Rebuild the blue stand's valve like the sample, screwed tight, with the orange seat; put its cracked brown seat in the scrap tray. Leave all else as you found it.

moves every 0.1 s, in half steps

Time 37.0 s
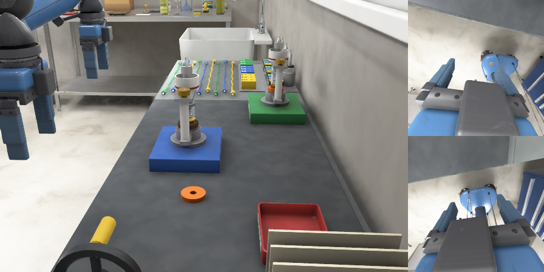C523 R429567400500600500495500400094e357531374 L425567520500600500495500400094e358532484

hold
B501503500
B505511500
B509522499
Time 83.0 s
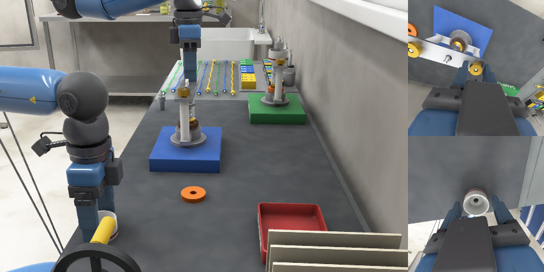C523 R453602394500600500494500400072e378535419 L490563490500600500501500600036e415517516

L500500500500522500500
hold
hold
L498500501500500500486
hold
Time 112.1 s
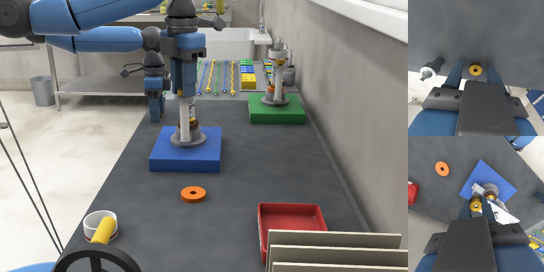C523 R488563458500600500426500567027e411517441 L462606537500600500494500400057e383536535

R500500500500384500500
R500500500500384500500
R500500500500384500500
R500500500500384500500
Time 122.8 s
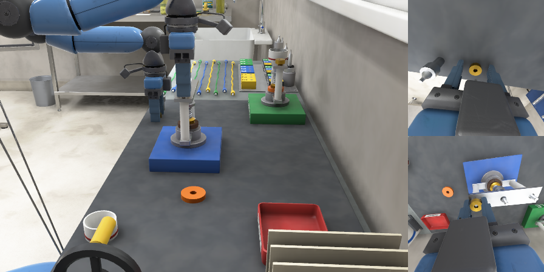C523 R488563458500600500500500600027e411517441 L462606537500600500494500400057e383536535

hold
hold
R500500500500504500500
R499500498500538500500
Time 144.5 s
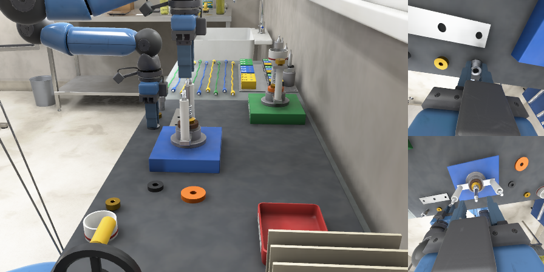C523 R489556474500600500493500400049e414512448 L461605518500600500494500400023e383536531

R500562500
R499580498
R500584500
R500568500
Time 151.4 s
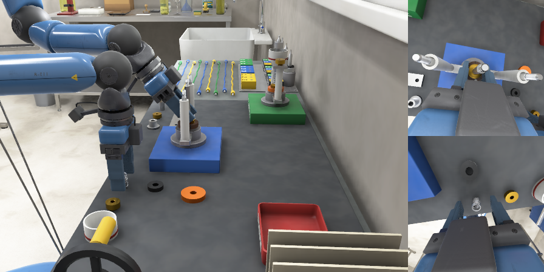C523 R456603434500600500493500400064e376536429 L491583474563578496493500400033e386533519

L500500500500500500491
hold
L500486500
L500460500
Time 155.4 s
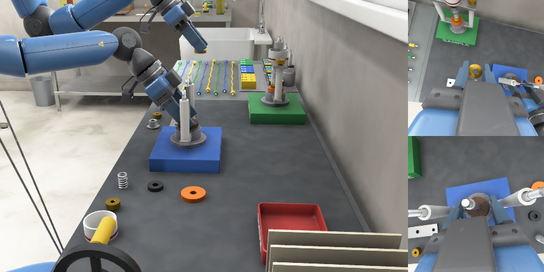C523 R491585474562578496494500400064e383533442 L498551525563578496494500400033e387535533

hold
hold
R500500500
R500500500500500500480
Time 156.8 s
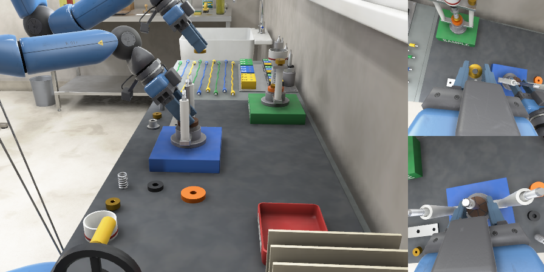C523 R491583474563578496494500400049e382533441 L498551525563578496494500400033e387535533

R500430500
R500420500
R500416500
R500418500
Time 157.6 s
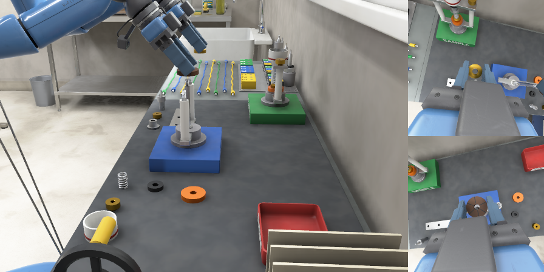C523 R492553472562578496494500400049e386531443 L498551525563578496494500400033e387535533

R531494442
R540498423
R544502413
R545504411
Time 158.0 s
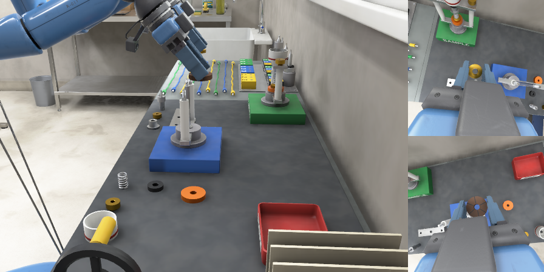C523 R500552457562578496494500400049e390530438 L498551525563578496494500400033e387535533

R545504411
R545510411
R545514411
R545518411
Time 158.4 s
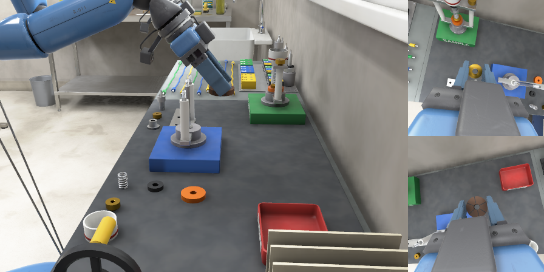C523 R511555436562578496494500400049e397528431 L498551525563578496494500400033e387535533

R545520411
R543522412
R543522412
R543522412
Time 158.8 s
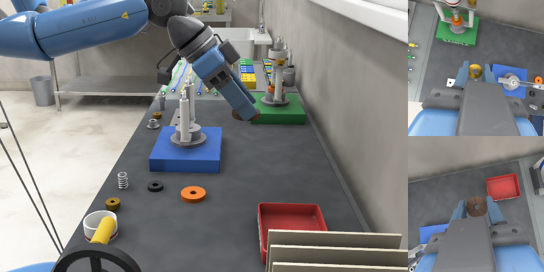C523 R521560416562578496494500400049e405523424 L498551525563578496494500400033e387535533

R544522413
R544522413
R543522416
R540520423
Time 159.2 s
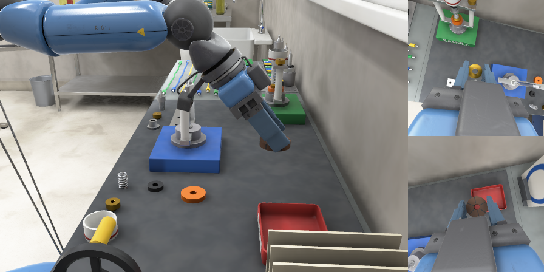C523 R531565397562578496494500400049e416513415 L498551525563578496494500400033e387535533

R530514440
R519510461
R509504480
hold
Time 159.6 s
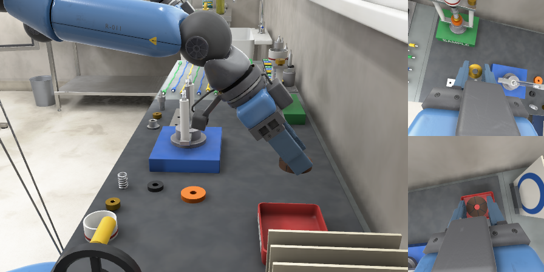C523 R536568387563578496494500400049e424502409 L498551525563578496494500400033e387535533

hold
hold
hold
R500506500e498510501 L500506500e498508501
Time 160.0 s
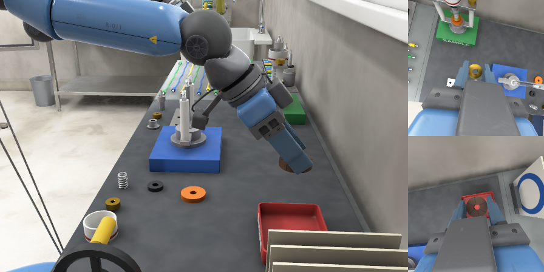C523 R536568387563578496494500400049e424502409 L498551525563578496494500400033e387535533

R500518500e498522501 L500518500e498520501
R498532501e498536501 L498532501e498532501
R500542500e500538500 L498542501e497540499
R500552500e504536500 L500550500e496544500
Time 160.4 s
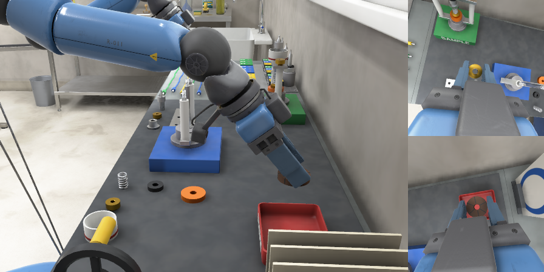C523 R536575387562578496494500400049e425508409 L498558525563578496494500400033e387541533

R500548500e504538500 L500548500e496542500
R500542500e500540500 L499542498e498540501
R500538500e498542501 L497538499e500540500
R500540500e498542501 L498540501e498542501
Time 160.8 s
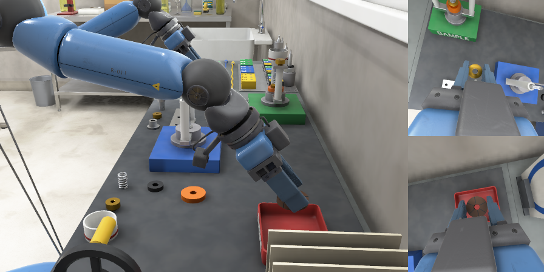C523 R536585387563578496494500400049e425517409 L498569525563578496494500400033e386551533

R498544501e500542500 L498544501e498542501
R498540501e498544501 L500540500e500542500
R500538500e498544501 L500538500e500540500
R500540500e500542500 L500540500e500542500
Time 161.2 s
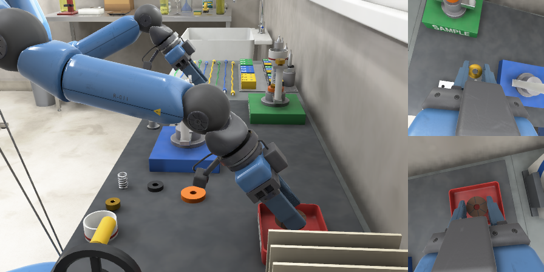C523 R536595387563578496494500400049e425526409 L498578525563578496494500400033e386560533

R500540500e498544501 L498540501e500542500
R500534500e497548502 L498534501e500542500
R500524500e494546501 L500524500e503536501
R500512500 L500510500
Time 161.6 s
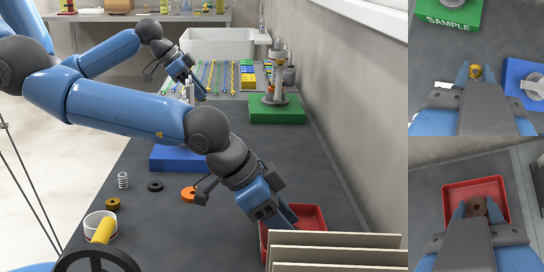C523 R536603387563578496494500400049e424537409 L498586525563578496494500400033e387569533

hold
R497498499
hold
hold
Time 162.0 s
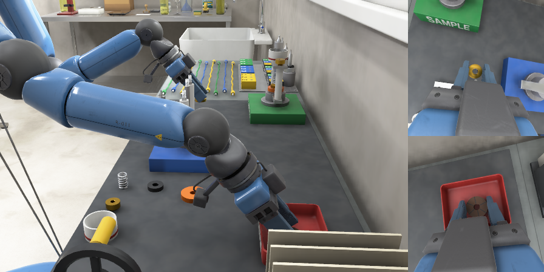C523 R536603387562578496494500400049e424537409 L498586525563578496494500400033e387570533

R500500500500502500515
hold
hold
hold
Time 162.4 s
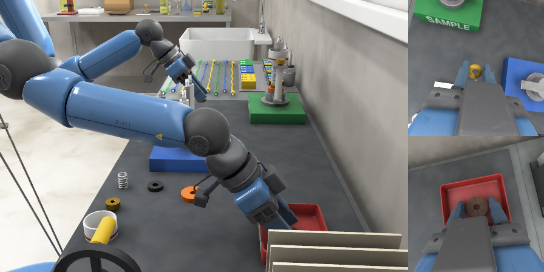C523 R536603387562578495493500400063e424537409 L498586525563578496494500400033e387570533

R500498500
R500480500
R500456500
R496446505
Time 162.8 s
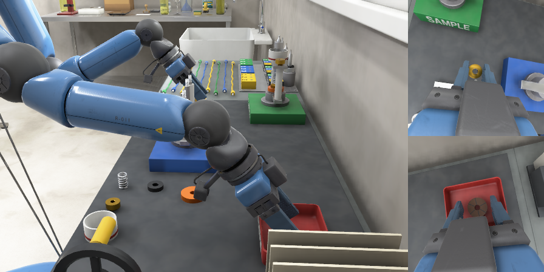C523 R536598387562578495493500400064e423539409 L498586525563578496494500400033e387570533

R489448509
R476460522
R462478534
R447494548
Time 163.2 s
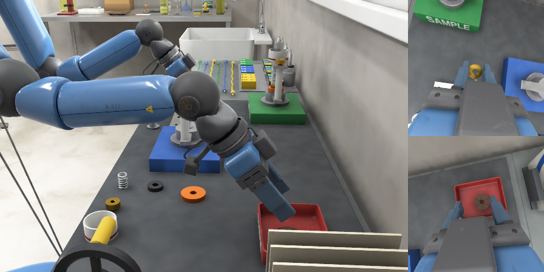C523 R531589392562578495493500400064e416547413 L498586525563578496494500400033e387570533

R435500559
R430504567
R430504567
R428504566
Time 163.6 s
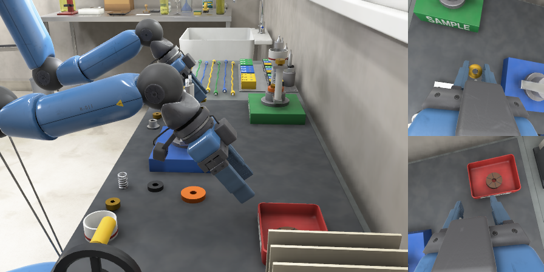C523 R516590406563578495493500400064e402560420 L498586525563578496494500400033e387570533

R428504566500498500500
R431504564
R435504562
R446504551
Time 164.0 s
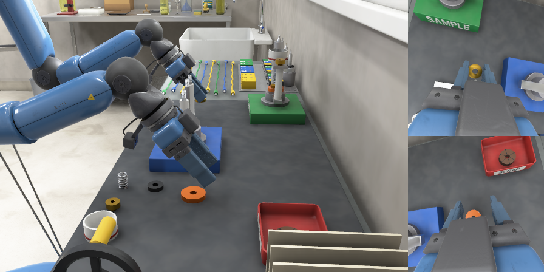C523 R500590420563578496493500400064e387568426 L498586525563578496494500400033e387570533

R463502536
R482502520
R494500506
hold
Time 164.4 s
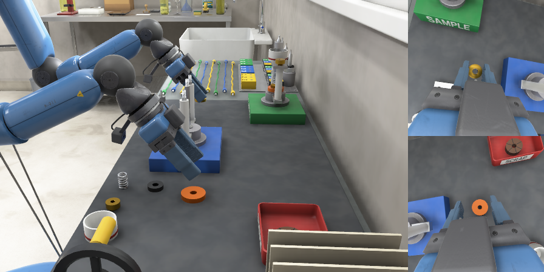C523 R495590425563578496493500400064e382569427 L498586525563578496494500400033e387570533

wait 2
R500500500
hold
R499500498
hold
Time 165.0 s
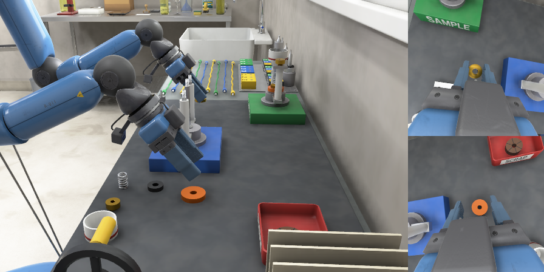C523 R495591425563578496494500400064e382569427 L498586525563578496494500400033e387570533

hold
R499522498
R501546497
R501552497
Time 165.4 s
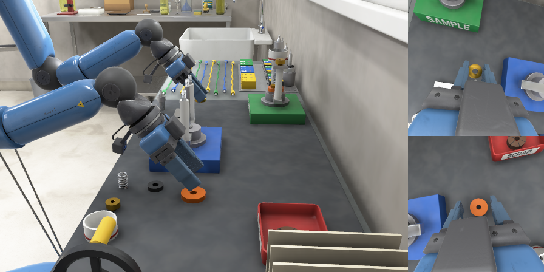C523 R495597424562578496494500400064e381570427 L498586525563578496494500400033e387570533

R499544498
R499534498
R499524498
R497512499
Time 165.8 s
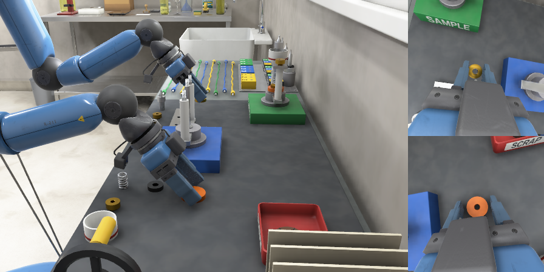C523 R495604424563578496494500400064e379570427 L498586525563578496494500400033e387570533

R498504501
R500500500
hold
R500500500500500500480
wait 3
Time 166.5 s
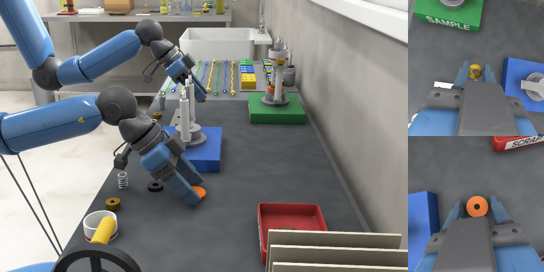C523 R495604424563578496494500400057e379570427 L498586525563578496494500400033e387570533

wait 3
R500500500500500500492
hold
hold
R499496498 L499496498
R499488498e500488500 L500488500e498488501
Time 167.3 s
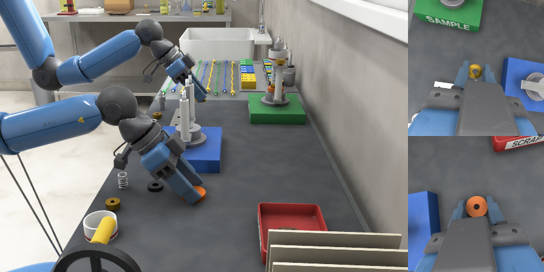C523 R495604424563578496494500400049e379570427 L498586525563578496494500400033e387570533

R500474500e500472500 L500474500e498474501
R500460500e500462500 L500460500e500462500
R498450501e500460500 L497450499e502458499
R500448500e500460500 L498450501e502458499
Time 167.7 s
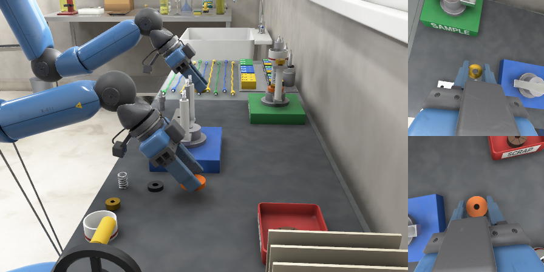C523 R495596424563578496494500400049e379563427 L498578525563578496494500400033e387562533

R500454500e500460500 L500454500e502460499
R500458500e500460500 L500458500e500460500
R500460500e500460500 L500460500e498460501
R500460500e500460500 L500460500e498460501
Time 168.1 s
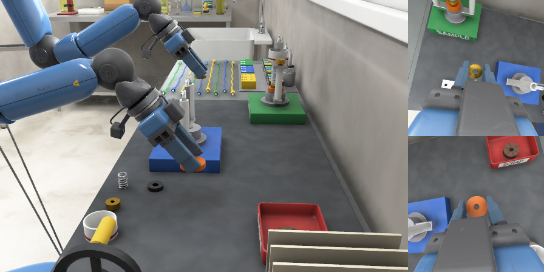C523 R495586424563578496494500400049e379554427 L498568525563578496494500400033e388553533

R498462501e498460501 L498462501e498460501
R498460501e498460501 L497460499e498460501
R500460500e500460500 L499460498e500460500
R500458500e500460500 L500458500e500460500
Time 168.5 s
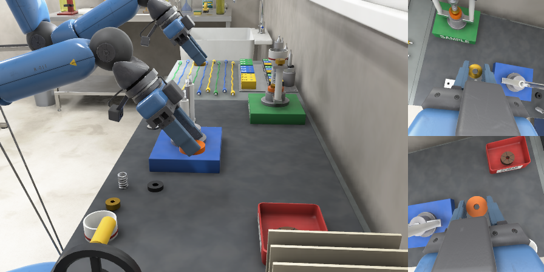C523 R495577424563578496494500400049e379545427 L498559525563578496494500400033e388544533

R500460500e498460501 L500460500e498460501
R500466500e497460499 L500466500e496460500
R499476498e497464499 L500476500e494464501
R499488498 L498488501
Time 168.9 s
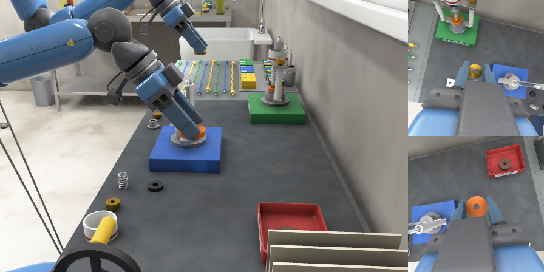C523 R495570424563578496494500400049e379536427 L498552525563578496494500400033e387535533

hold
L500498500
hold
hold
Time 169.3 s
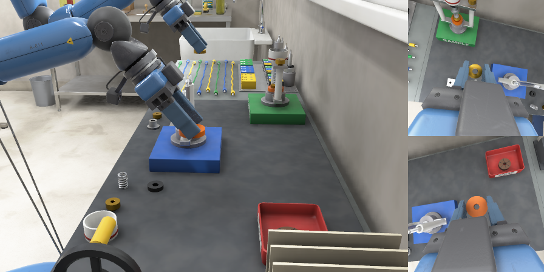C523 R495570424563578496494500400049e379535427 L498552525563578496494500400033e387535533

R497486523
R495474550
R492464570
R492458581
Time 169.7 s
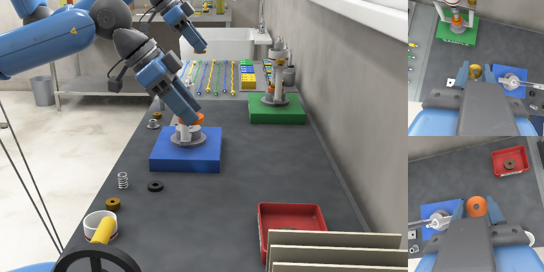C523 R494565433563578496494500400049e379535429 L498551525563578496494500400033e387535533

R494458587
R493462590
R493468590
R491476591
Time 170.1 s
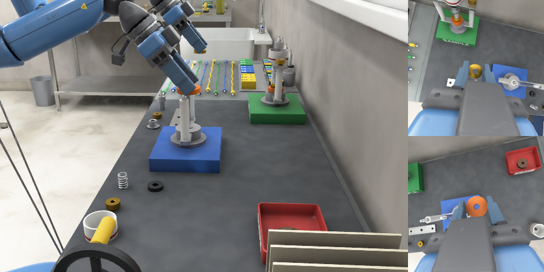C523 R493556453563578496493500400049e382534435 L498552525563578496494500400033e387535533

R491484591
R493490586
R495496566
R496498544
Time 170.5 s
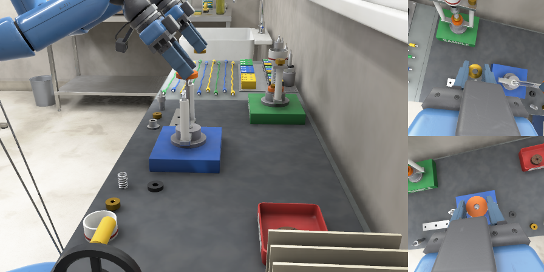C523 R491554471563578496493500400049e385532442 L498551525563578496494500400033e387535533

R499500522
hold
hold
hold
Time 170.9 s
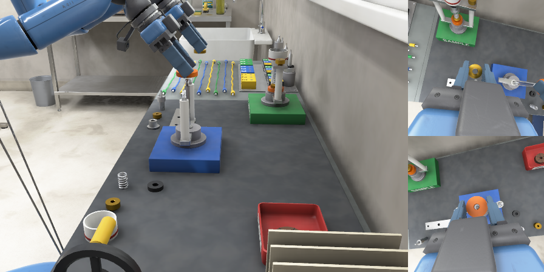C523 R491554474563578496494500400049e385532443 L498551525563578496494500400033e387535533

hold
hold
R498512501
R497526499
